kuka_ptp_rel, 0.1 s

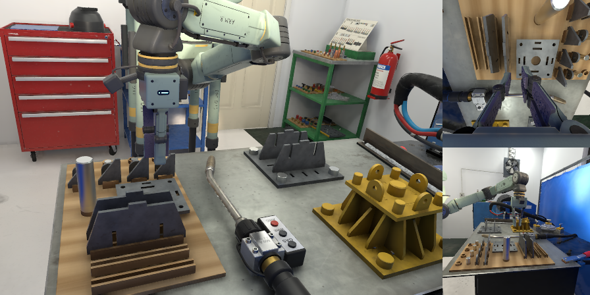R joints -23 113 84 84 67 99 27, 726 -205 176, -1 0 -100, -100 1 1, 20. Torso joints 592. Base. Camera 1265 -314 432, -84 36 -40, 36 93 8

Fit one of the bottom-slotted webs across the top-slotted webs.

PTP_REL {A1 2.29, A2 -0.53, A3 1.06, A4 -2.28, A5 0.68, A6 -0.24, A7 0.32}
